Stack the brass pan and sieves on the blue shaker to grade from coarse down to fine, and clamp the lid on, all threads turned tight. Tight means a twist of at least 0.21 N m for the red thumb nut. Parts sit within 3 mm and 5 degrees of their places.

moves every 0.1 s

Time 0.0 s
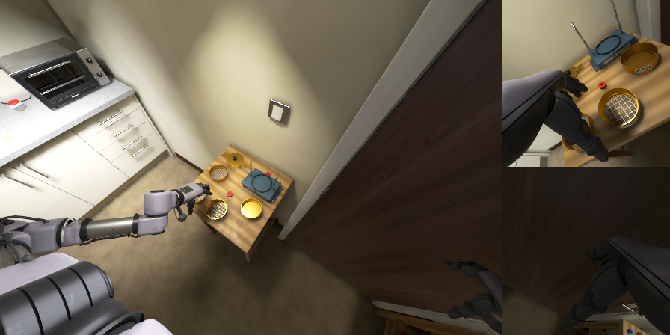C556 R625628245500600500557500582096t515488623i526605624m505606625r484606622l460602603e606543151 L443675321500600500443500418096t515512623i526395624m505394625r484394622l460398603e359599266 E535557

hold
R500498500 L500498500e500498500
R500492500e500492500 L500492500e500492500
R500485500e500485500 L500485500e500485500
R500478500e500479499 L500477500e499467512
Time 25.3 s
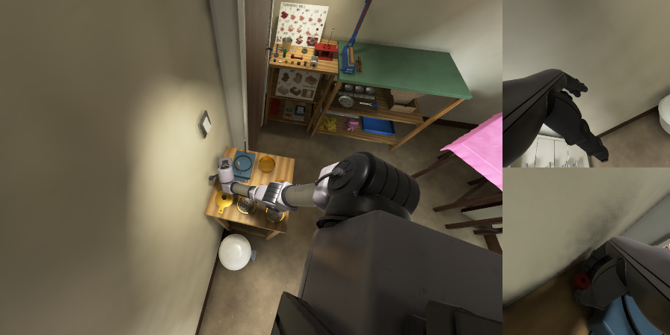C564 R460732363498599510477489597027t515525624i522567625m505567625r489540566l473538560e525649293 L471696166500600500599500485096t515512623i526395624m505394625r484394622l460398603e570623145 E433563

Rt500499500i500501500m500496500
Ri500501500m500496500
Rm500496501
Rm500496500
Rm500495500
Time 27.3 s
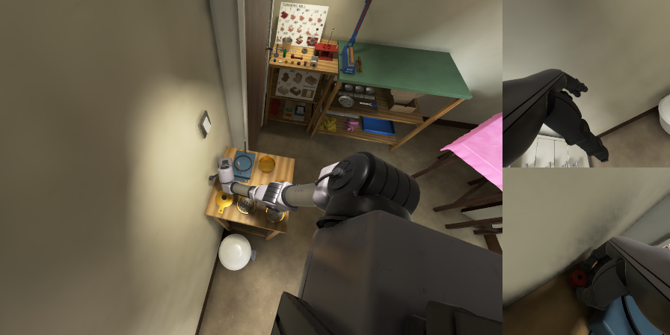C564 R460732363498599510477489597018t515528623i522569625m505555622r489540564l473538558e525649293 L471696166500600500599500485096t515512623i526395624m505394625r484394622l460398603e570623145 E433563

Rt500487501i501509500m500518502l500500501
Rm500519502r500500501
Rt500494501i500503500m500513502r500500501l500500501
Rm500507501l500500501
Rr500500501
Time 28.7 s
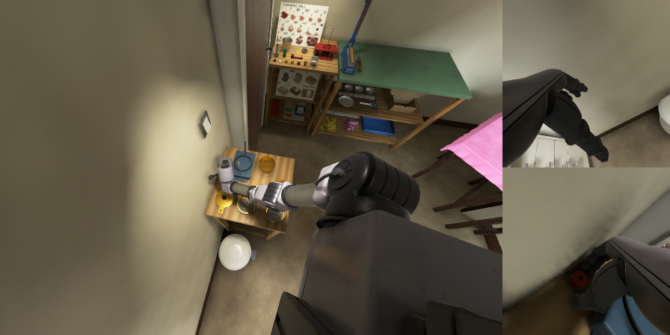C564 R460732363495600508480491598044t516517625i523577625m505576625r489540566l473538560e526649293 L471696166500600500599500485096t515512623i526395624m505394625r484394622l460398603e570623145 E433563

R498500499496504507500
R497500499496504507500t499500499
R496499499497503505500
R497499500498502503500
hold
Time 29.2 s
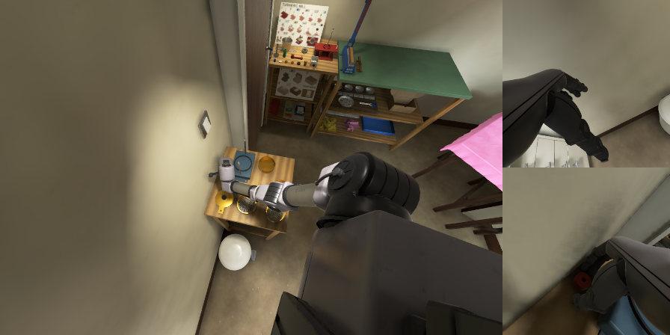C564 R458732362486599503487495599044t515517624i523577625m505576625r489540566l473538560e526649293 L471696166500600500599500485096t515512623i526395624m505394625r484394622l460398603e570623145 E433563

R500500500
hold
Rt500501500i500499500m500499500
Rt500505500i500496500m500495500
R499501500
Ri500496500m500495500
Rt500503500i500496500m500495500
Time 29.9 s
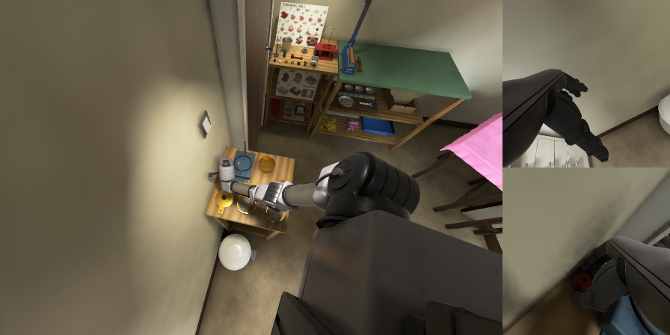C564 R458732362486599503487495599036t515521624i523573625m505571625r489540566l473538560e526649294 L471696166500600500599500485096t515512623i526395624m505394625r484394622l460398603e570623145 E433563

Rt500503500
Rt500503500i500496500m500495500
Rt500503500i500496500m500495500
Rt500503500
Rt500504500i500496500m500495500
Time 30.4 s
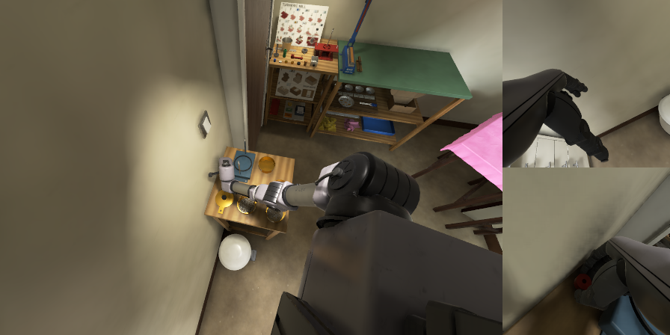C564 R458732362486599503487495599026t515525624i522567625m505565625r489540566l473538560e526649294 L471696166500600500599500485096t515512623i526395624m505394625r484394622l460398603e570623145 E433563

Rt500499500i500496500m500501500
Rm500501500
Rt501507499i500498500m500496499
Rt502524494i499492498m500488496r500500497l500500498
Rt503526492i499491497m500487495
Rt502523493m500489495r500500497l500500497
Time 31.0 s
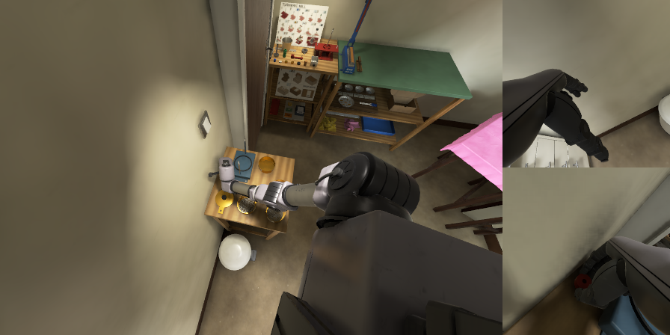C564 R458732362486599503487495599021t515527624i522565625m505563625r489540564l473538558e526649294 L471696166500600500599500485096t515512623i526395624m505394625r484394622l460398603e570623145 E433563

R500498500t502525491i499488496m500486494r500500497
R500495500t502527490i499487495m500485493r500500497l500500498
R500488499t502528489l500500498
R501482496500499500500m500484493r500500497l500500498
R503476487500496500500t503529489i499487496l500500498
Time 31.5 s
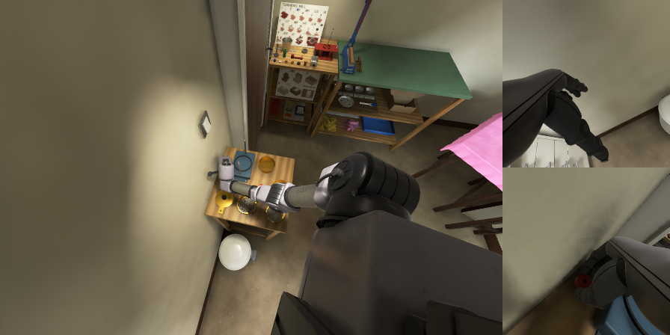C564 R458728362485599503486495599021t515528624i522564625m505563625r489540560l473538555e529650292 L471696166500600500599500485096t515512623i526395624m505394625r484394622l460398603e570623145 E433563

R506475479500493500500t503530488m500484492r500501497l500501498
R506479477500493500500t504533486i499485495m500482491l500501498
R504487482500495500500t505537483i499482493m500480490r500501498l500501498
R501493490500497500500r500501499
Rr500501499l500501499
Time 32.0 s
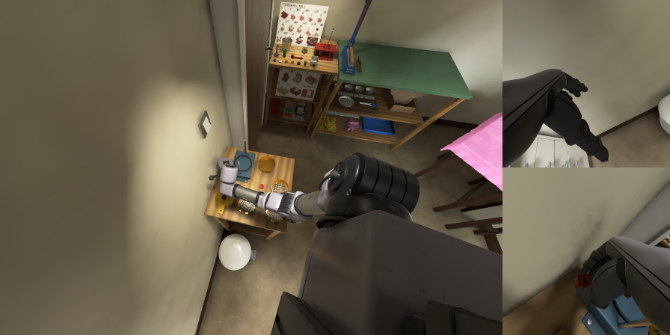C564 R460719353485599502477495597020t515529624i522564625m505563625r488541557l473539552e540653285 L471696166500600500599500485096t515512623i526395624m505394625r484394622l460398603e570623145 E433563

Rr500502499l500501499
hold
R500499499
R502496493500498500500
R504493484500495500500
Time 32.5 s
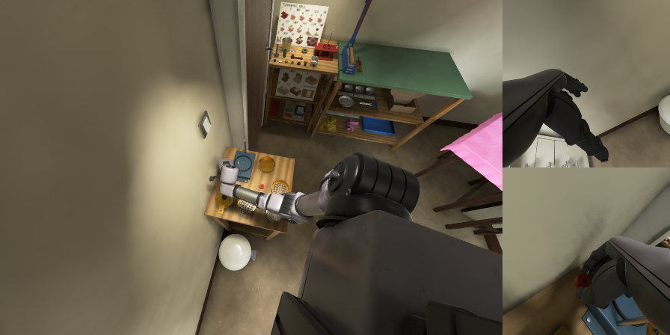C564 R460718351485599501475495597020t515529624i522564625m505564625r488543556l472540551e540654284 L471696166500600500599500485096t515512623i526395624m505394625r484394622l460398603e570623145 E433563

R509492472500491499500
R513494464500488499500
R521497460500484499500
R528501463500482499500
R534505473500481499500
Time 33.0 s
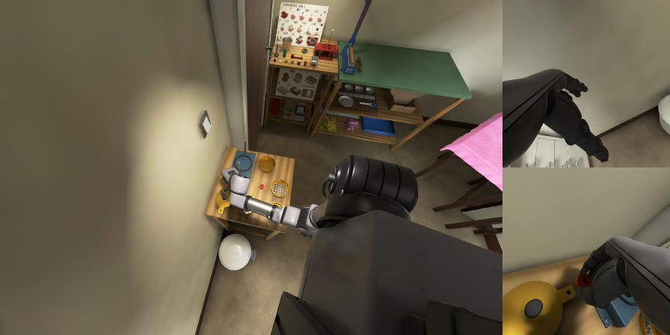C564 R470716333487599499452495587020t515529624i522564625m505564625r488543556l472540551e555655272 L471696166500600500599500485096t515512623i526395624m505394625r484394622l460398603e570623145 E433563

R537509483500481499500
R538516493500481499500
R535522499500482500500
R527527502500486500500
R520528503500489500500
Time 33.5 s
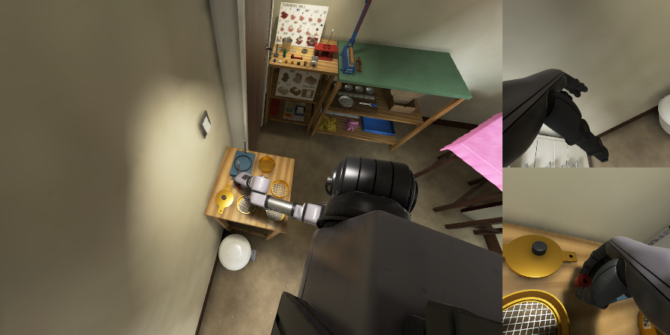C564 R487726330489599496428495569020t515529624i522564625m505564625r488543556l472540551e574652274 L471696166500600500599500485096t515512623i526395624m505394625r484394622l460398603e570623144 E433563

R510524502500494500500
R504518501
R500510500
hold
hold
